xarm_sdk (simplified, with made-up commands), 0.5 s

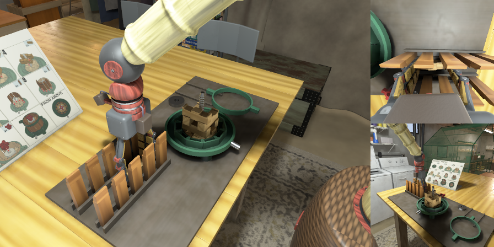R 571 275 62, 0 0 -100, -20 98 0, 80. Camera 196 548 558, 49 -60 -63, -76 -64 2
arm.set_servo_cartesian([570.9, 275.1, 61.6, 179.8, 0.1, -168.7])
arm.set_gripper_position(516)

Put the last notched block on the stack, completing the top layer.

arm.set_servo_cartesian([568.8, 259.1, 184.0, 180.0, 0.0, -174.8])
arm.set_gripper_position(453)
